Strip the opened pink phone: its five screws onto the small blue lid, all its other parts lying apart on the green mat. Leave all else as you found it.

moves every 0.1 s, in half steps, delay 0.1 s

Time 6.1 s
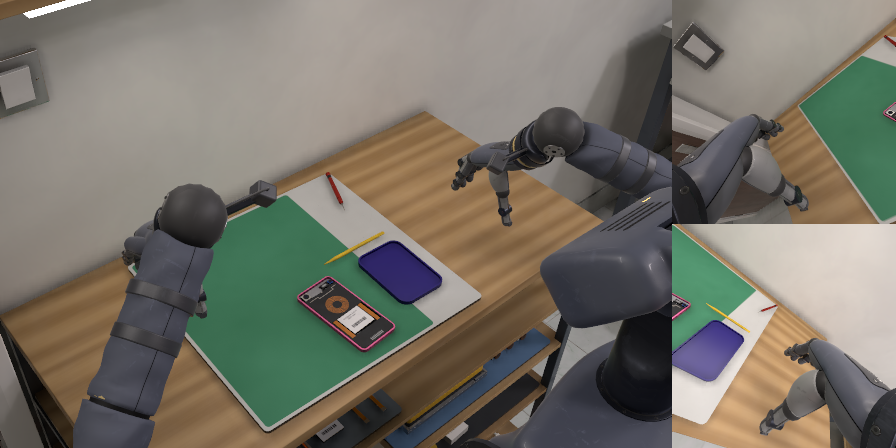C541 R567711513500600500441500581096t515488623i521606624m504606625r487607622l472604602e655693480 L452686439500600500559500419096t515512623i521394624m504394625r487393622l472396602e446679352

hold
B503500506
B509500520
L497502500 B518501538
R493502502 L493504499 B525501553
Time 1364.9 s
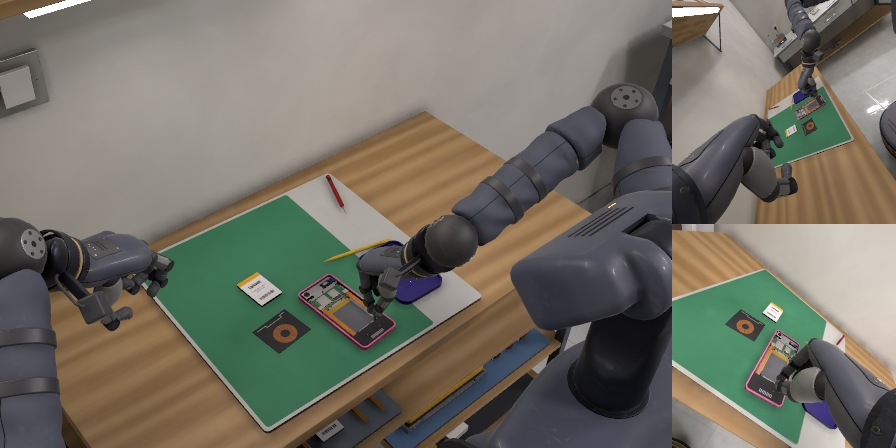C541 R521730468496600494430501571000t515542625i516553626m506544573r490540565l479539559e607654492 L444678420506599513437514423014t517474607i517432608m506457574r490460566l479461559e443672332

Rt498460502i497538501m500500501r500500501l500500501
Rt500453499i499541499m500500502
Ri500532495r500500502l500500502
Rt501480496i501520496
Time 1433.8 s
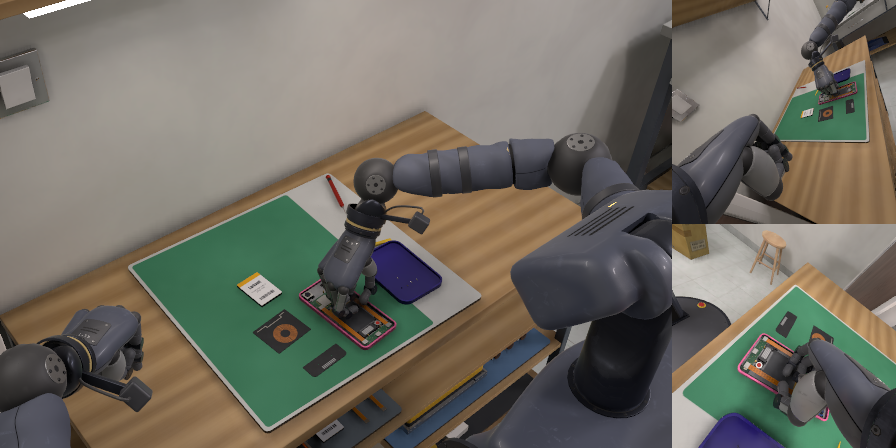C541 R516743479520598500431514429002t518535606i518559608m506544574r490540566l479539559e597677495 L441695411508596528476529407000t521456580i517452625m506456574r490460566l478461560e453679304

R508500506500506500500
R505502504
R502502501500502500500
R500504500
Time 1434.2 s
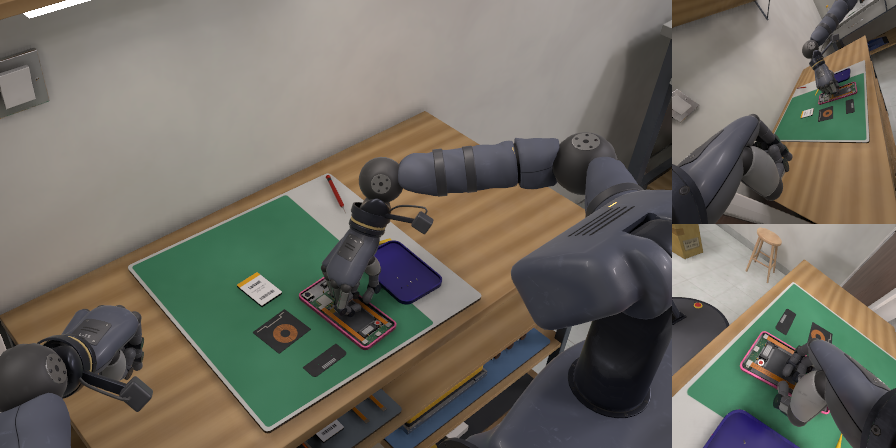C541 R517743480520598499429514431002t518535606i518559608m506544574r490540566l479539559e599677495 L442695411508596528476529407000t521456580i517452625m506456574r490460566l478461560e453679304

hold
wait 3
Rt500504500i501495500
hold
Ri501495500
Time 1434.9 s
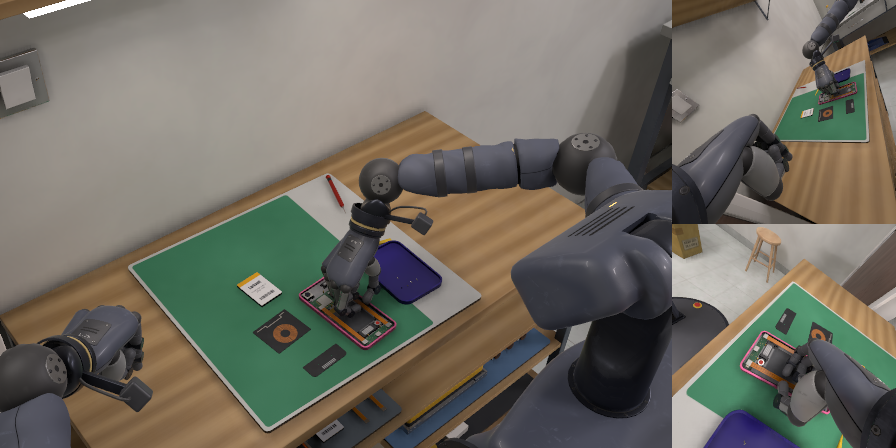C541 R517743480520598499429514431001t518536606i518558608m506544574r490540566l479539559e599678495 L441695411508596528476529407000t521456580i517452625m506456574r490460566l478461560e453679304

Rt500499501
R500502500t500500499i500498498r500500499
Rt500501498i500497497m500500497r500500497l500500498
Rt500503498i500496498
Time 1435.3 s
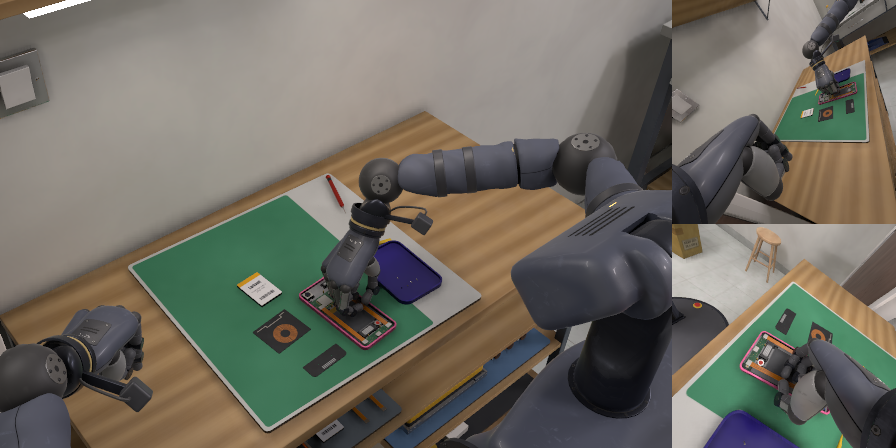C541 R517743480520598499429514431000t518537606i519555608m506544574r490540566l479539559e599678495 L441695411508596528476529407000t521456580i517452625m506456574r490460566l478461560e453679304

Rm500500497r500500497l501500497
Rt500503499m500500497r500500497
Rm500500497r500500497l501500498
Rm500500497l500501498
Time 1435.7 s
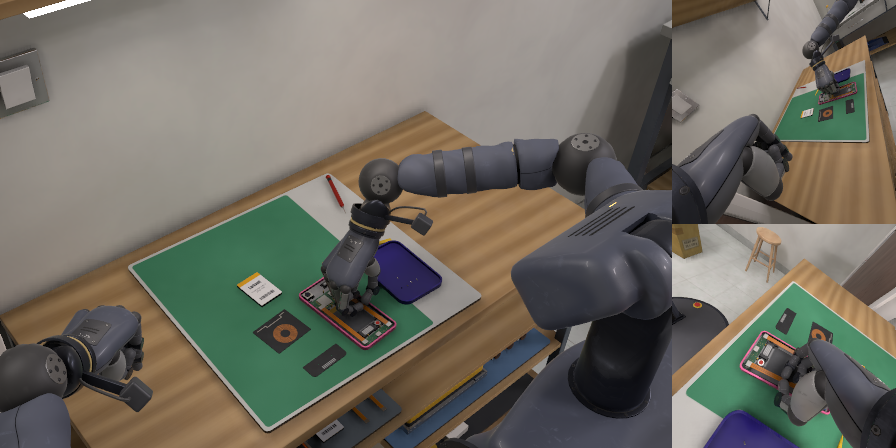C541 R517743480520598499429514431000t518537606i519554608m506544570r490540562l479539556e599678495 L441695411508596528476529407000t521456580i517452625m506456574r490460566l478461560e453679304

hold
Rm500500498r500501499l500501499
hold
hold
Rr499501499l500500499
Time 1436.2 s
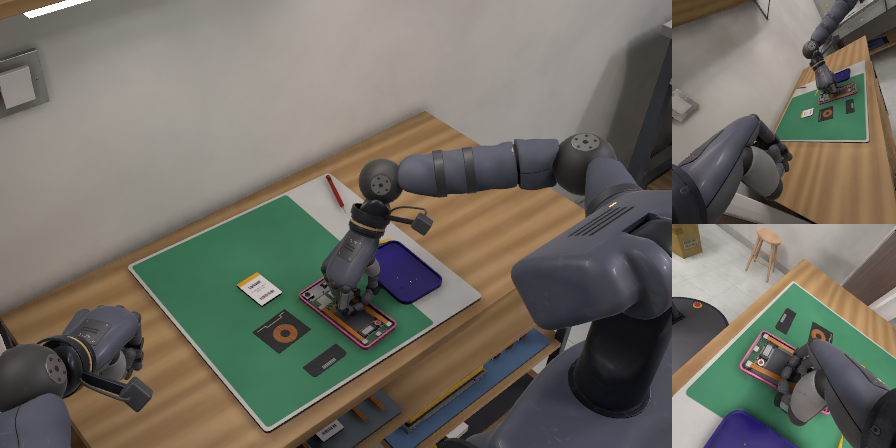C541 R517743480520598499429514431000t518537606i519554608m506544567r490541560l479540554e599678495 L441695411508596528476529407000t521456580i517452625m506456574r490460566l478461560e453679304

hold
hold
R500500500
hold
R500498500
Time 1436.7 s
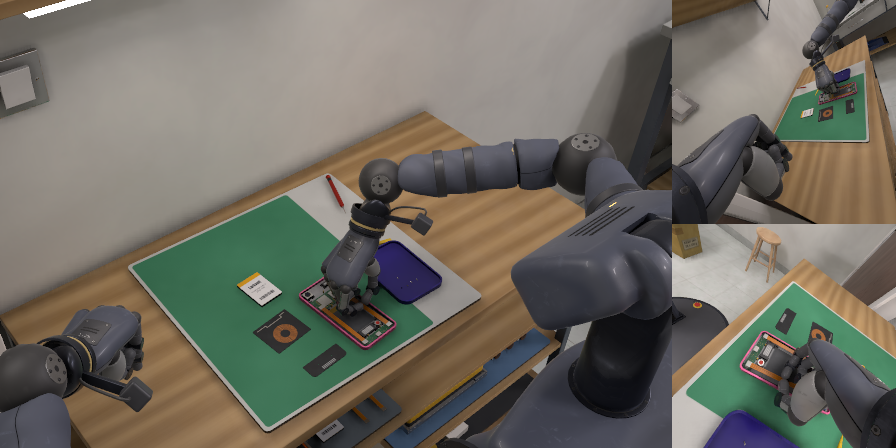C541 R517743480520598499429514431000t518537606i519554608m506544566r490541559l478540554e599678495 L441695411508596528476529407000t521456580i517452625m506456574r490460566l478461560e453679304

R500496500
R500494500
R500494500e498488499
R500494500e498490499 Le503500500
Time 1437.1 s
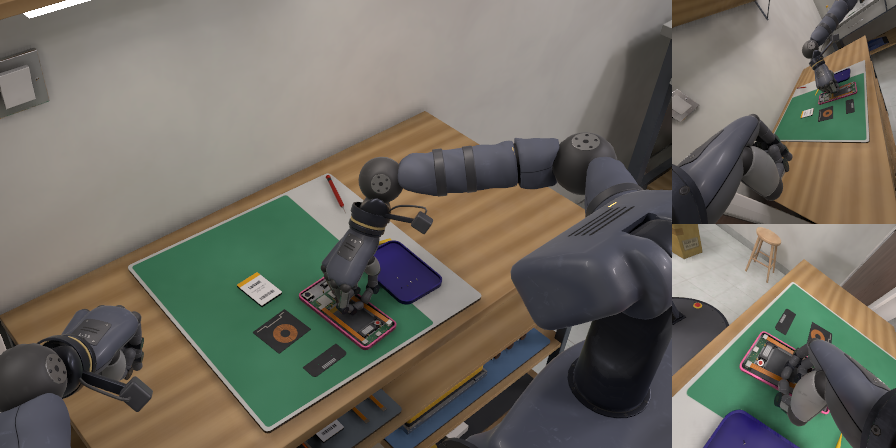C541 R517742480520598499429514431000t518537606i519553608m506544566r490541559l478540554e599677495 L441695411508596528476529407000t521456580i517452625m506456574r490460566l478461560e453679304

R500492500
R500490500
R500490500
R500490500
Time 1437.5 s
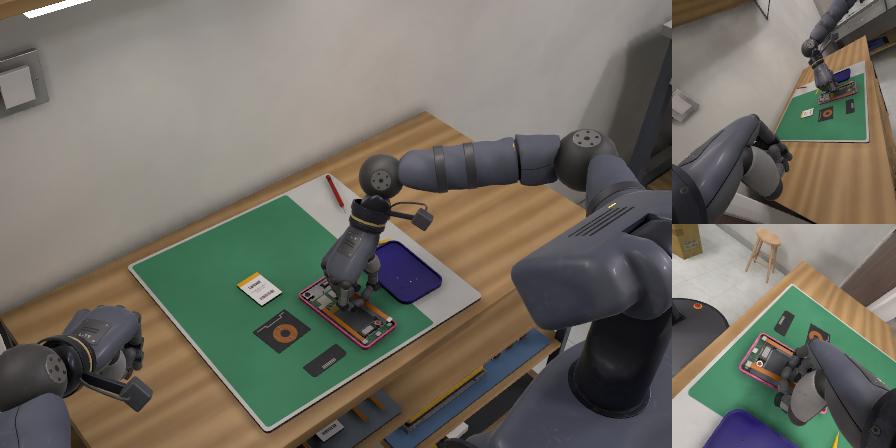C541 R517741480520598499429514431000t518537606i519553608m506544566r490541559l478540554e599676495 L442695411508596528476529407000t521456580i517452625m506456574r490460566l478461560e453679304

hold
hold
R500498500
R497488497
R492480491
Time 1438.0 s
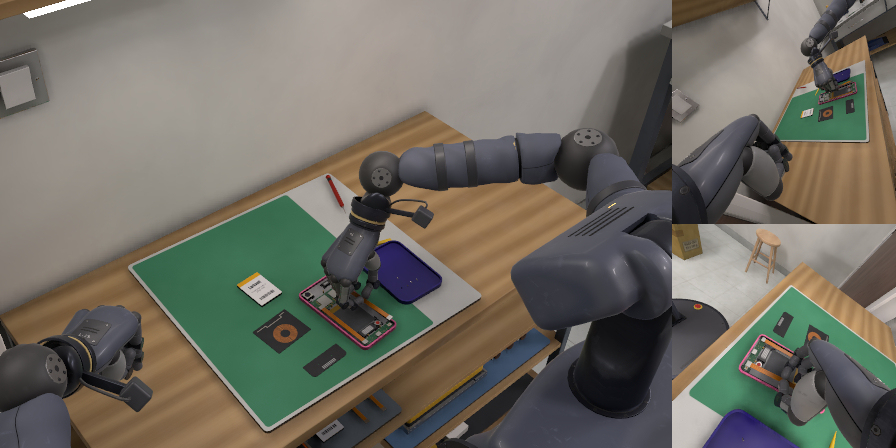C541 R517740480520598499429514431000t518537606i519553608m506544566r490541559l478540554e599675495 L441695411508596528476529407000t521456580i517452625m506456574r490460566l478461560e453679304

R475484477499500502500
R457494461496500505500
R441500446495500506500e455502489
R430500437496500507500e443502484
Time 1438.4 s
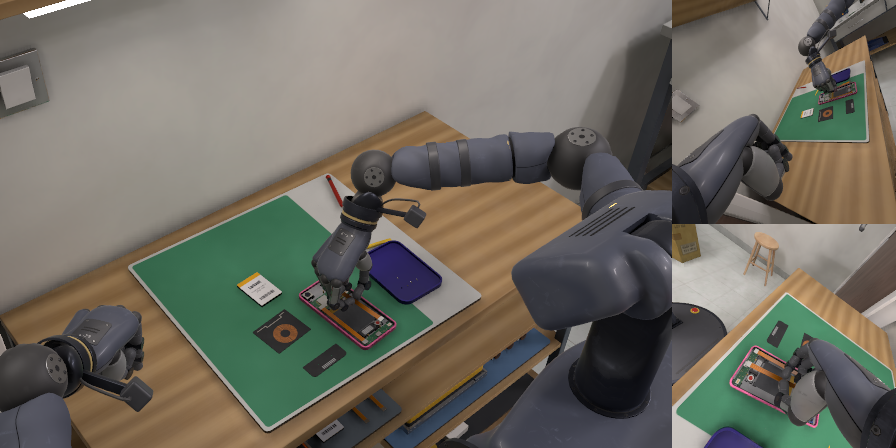C541 R511737476519598498428512431000t518537606i519553608m506544566r490541559l478540554e595675495 L442695411508596528476529407000t521456580i517452625m506456574r490460566l478461560e453679304

R426498433496500507500e438506480
R425498430495500509500e434508476
R425500430495500509500e436510473
R427502434495500509500e439510470
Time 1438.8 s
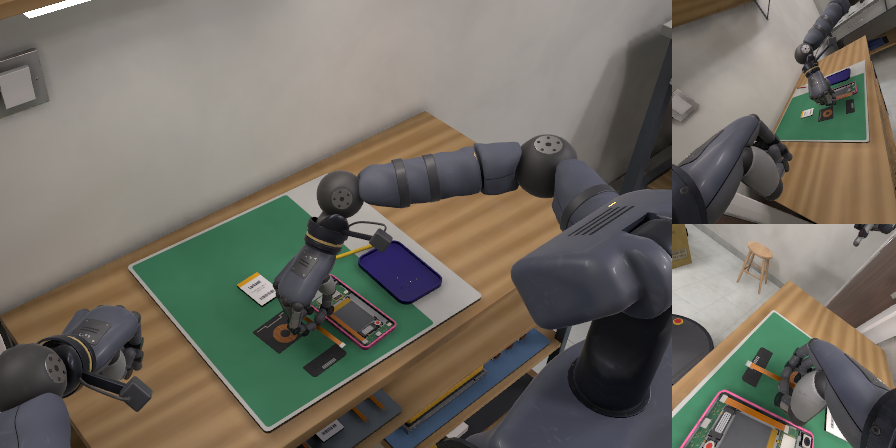C541 R495737461513599494428506431000t518537606i519553608m506544566r490541559l478540554e581676490 L441695411508596528476529407000t521456580i517452625m506456574r490460566l478461560e453679304

R438504443495500509500
R453510456
R472518474497500503500
R490528490
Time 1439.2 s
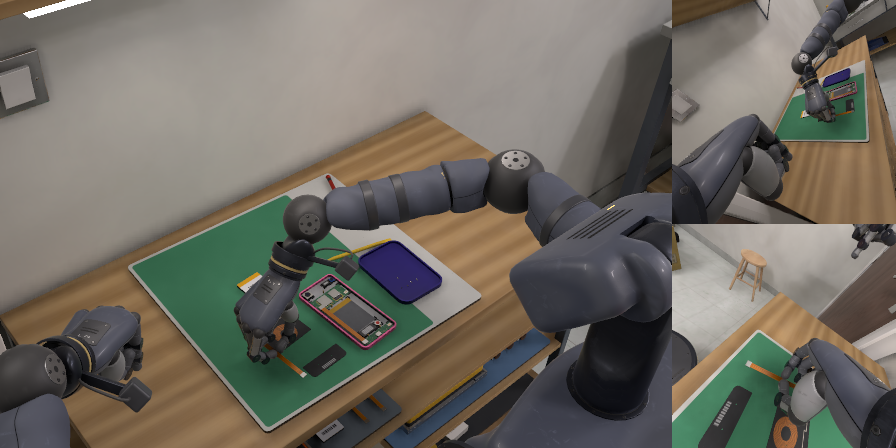C541 R481738448509599491428500431000t518537606i519553608m506544566r490541559l478540554e570679484 L441695411508596528476529407000t521456580i517452625m506456574r490460566l478461560e453679304

R498526499
R500520500
R500512500
R500508500
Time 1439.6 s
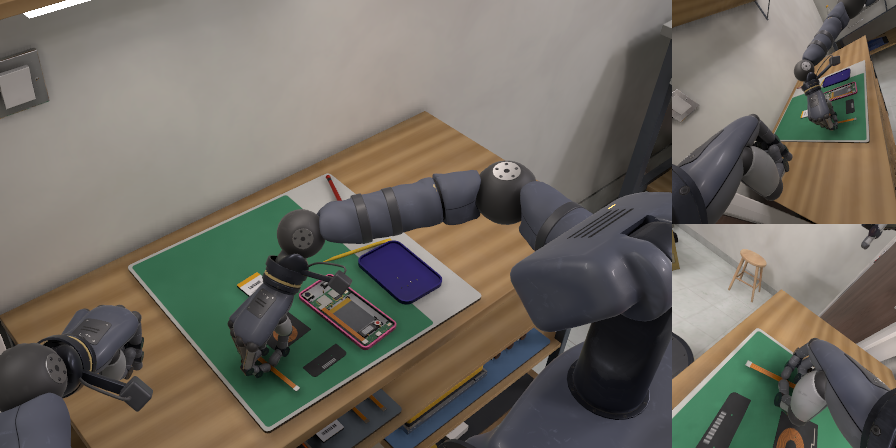C541 R480743447508599490428499430000t518537606i519553608m506544566r490541559l478540554e568682483 L441695411508596528476529407000t521456580i517452625m506456574r490460566l478461560e453679304

R502504501
hold
hold
hold
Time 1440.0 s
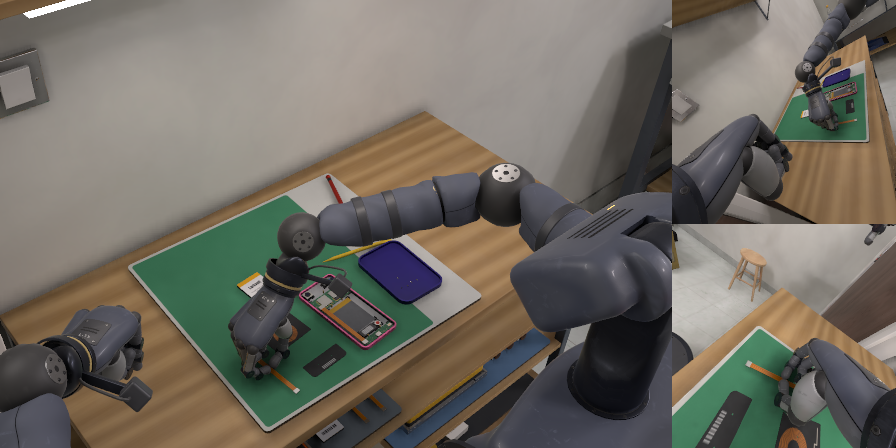C541 R480744447508599491428499430000t518537606i519553608m506544566r490541559l478540554e568683483 L441695411508596528476529407000t521456580i517452625m506456574r490460566l478461560e453679304

Rt500502499i500499499
R500500500t500499500i500499500
Rt500498500i500502500
Rt500497500i500503500
Rt500497500i499504500
Rt500499500i499505500m500499503r500500502l500500502
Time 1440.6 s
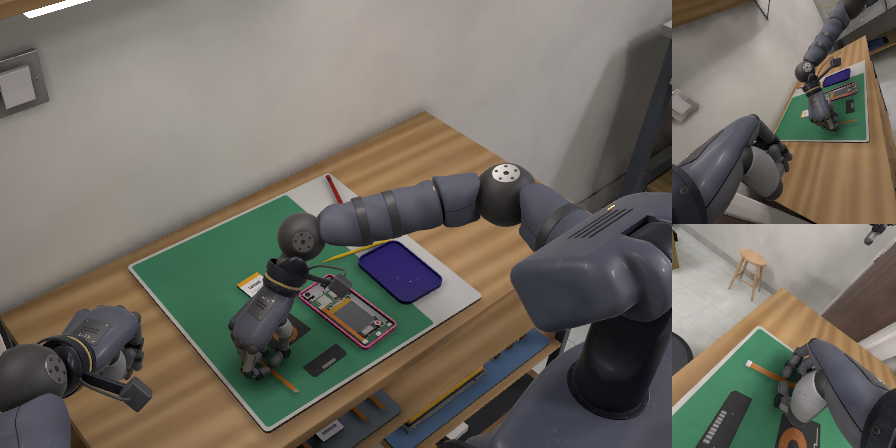C541 R480744447508599491428499430000t517535606i519555608m506544566r490541559l478540554e568683483 L441695411508596528476529407000t521456580i517452625m506456574r490460566l478461560e453679304

Rm500499505l500500503
Rm500500505l500500503
Rm500500505r500500502
Rm500500502r500500502l500500502
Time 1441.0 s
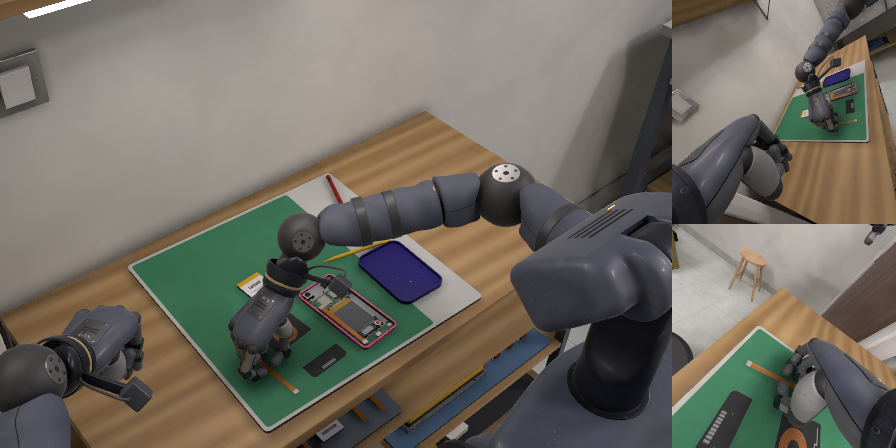C541 R480744447508599491428499430002t517534606i518560608m506543571r490541561l478540556e568683483 L441695411508596528476529407000t521456580i517452625m506456574r490460566l478461560e453679304

Rm500500502r500500502
R500498500r500500502
R500496500r500500502l501500501
R500492500
R500488500r500499501
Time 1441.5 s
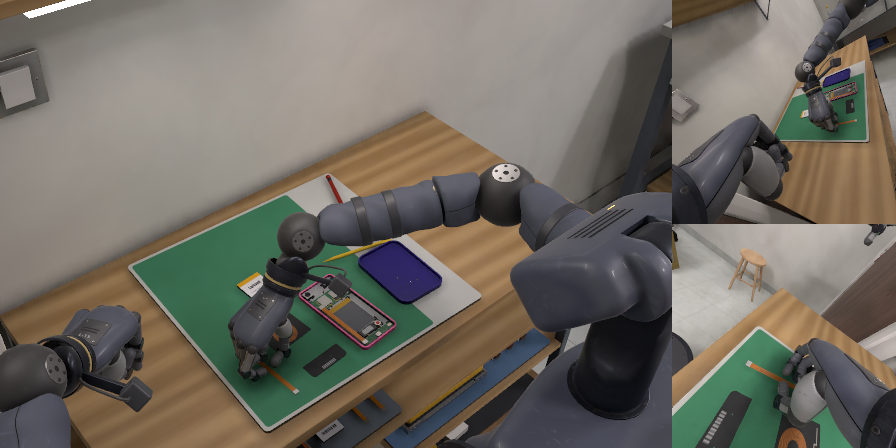C541 R480744447508599491428499430002t517534606i518560608m506543573r490541564l478540558e568683483 L441695411508596528476529407000t521456580i517452625m506456574r490460566l478461560e453679304

R500482500r500499501l500499501e502480501
R500484500e502482501
hold
Rl501500500
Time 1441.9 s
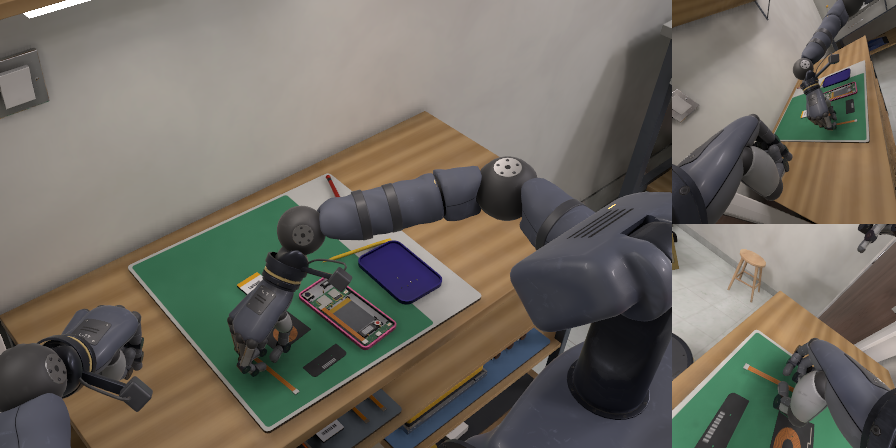C541 R480741447508599491428499431002t517534606i518560608m506543573r490540565l478539559e568680483 L441695411508596528476529407000t521456580i517452625m506456574r490460566l478461560e453679304

hold
hold
R531484523497500503500t500501500i500499500
R558470546493500505500t501503499i501496499m500500499r500500499l500500499
R572474560492502506500t500501500i500499499m500500501r500500501l500499500
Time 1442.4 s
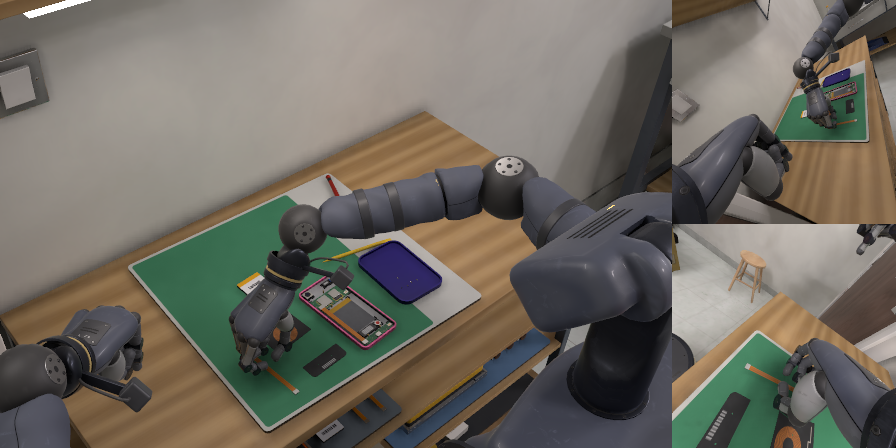C541 R482740449507599490428498430002t517535606i518560608m506543573r490540566l479539559e571680485 L441695411508596528476529407000t521456580i517452625m506456574r490460566l478461560e453679304

R577490561491500505500t500499501i500500501e586506537
R574500558492500504500i500501501r500500501l500500501
R569502555492500504500
R558502546492498504500
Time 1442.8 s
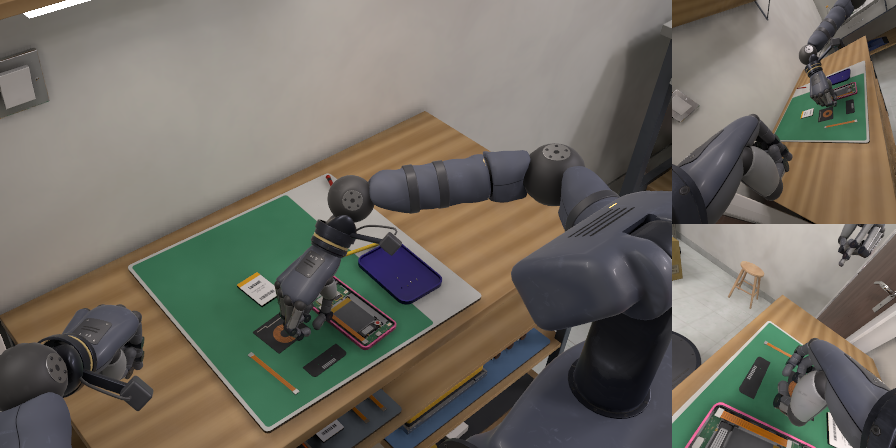C541 R498736461503599484428491431001t518535606i518559608m506543574r490540566l479539559e590681493 L442695411508596528476529407000t521456580i517452625m506456574r490460566l478461560e453679304

R546502535495498503500
R527512520e527504505
R511520509
R503514503
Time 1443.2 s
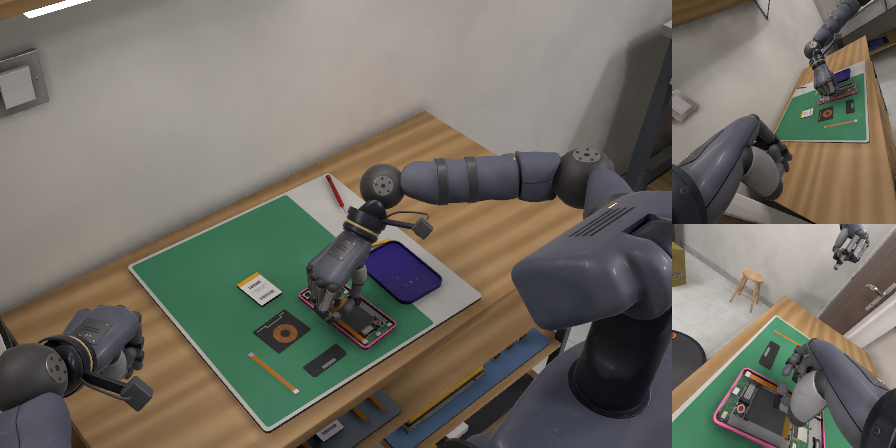C541 R508737469500598480429486431002t518534607i519559608m506543574r490540566l478539560e601684496 L442695411508596528476529407000t521456580i517452625m506456574r490460566l478461560e453679304

R500506500
hold
hold
hold
R500506500
